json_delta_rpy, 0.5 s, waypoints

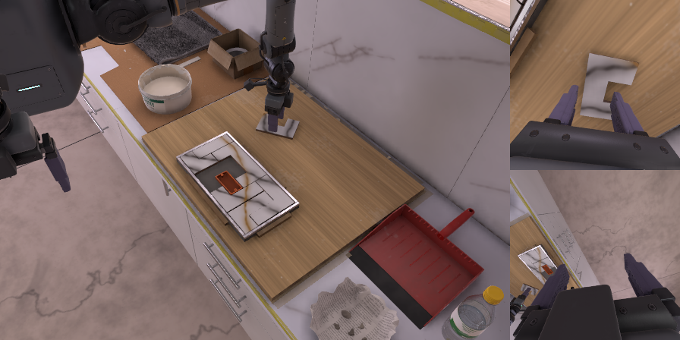R 318 34 485, 0 0 -100, 0 -100 0, 94. L -84 647 61, 1 0 -100, -73 69 -1, 54. Base. Camera 804 187 975, -60 26 -76, 40 92 0

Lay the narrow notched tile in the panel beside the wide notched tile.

{"right": {"position": {"x": 0.2, "y": 0.3, "z": -0.2}}, "left": {"position": {"x": 0.6, "y": 0.4, "z": -24.4}, "rotation": {"roll": 0.2, "pitch": 0.1, "yaw": -0.1}}, "base": {"forward": -0.2, "left": 0.0, "turn_left": 0.0}}
